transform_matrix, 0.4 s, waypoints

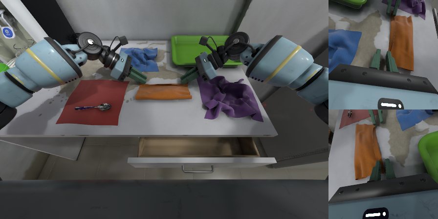R 611 -85 143, -5 76 -64, 100 1 -7, 14. L 614 88 143, -3 -76 -65, -100 -1 6, 16. Base. Head 0 57. Camera 234 0 496, 54 0 -84, 0 -100 0
right matrix: 0.049 0.997 -0.053 0.611 0.645 0.009 0.764 -0.085 0.762 -0.072 -0.643 0.143; gripper: 0.014
left matrix: 0.054 -0.998 -0.030 0.614 -0.650 -0.012 -0.760 0.088 0.758 0.061 -0.649 0.143; gripper: 0.016
base: 0.000 0.000 0.000
head: -0.002 1.001

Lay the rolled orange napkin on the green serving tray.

right matrix: 0.011 1.000 -0.021 0.621 0.660 0.008 0.751 -0.089 0.751 -0.022 -0.660 0.157; gripper: 0.026
left matrix: 0.018 -1.000 0.001 0.624 -0.667 -0.013 -0.745 0.092 0.745 0.013 -0.667 0.157; gripper: 0.026
head: -0.004 0.999
